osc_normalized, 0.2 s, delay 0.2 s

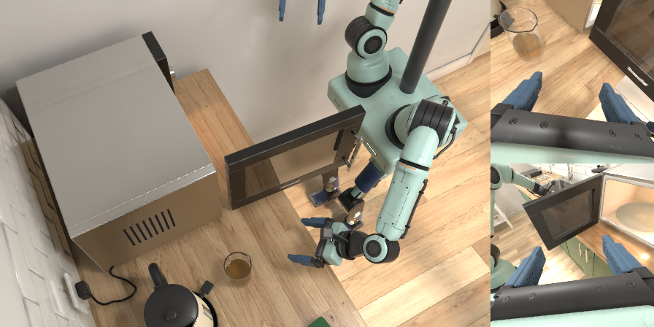R 221 -189 326, 51 77 -38, 84 -54 3, 94. L 487 300 98, 51 -60 -61, -76 -65 1, 94. Camera 787 591 1242, -21 -43 -88, -89 46 -1

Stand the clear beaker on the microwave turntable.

[0.000, 0.000, 0.000, 0.000, 0.000, 0.000, -1.00, 0.138, 0.050, -0.036, -0.126, -0.142, 0.107, -1.00]
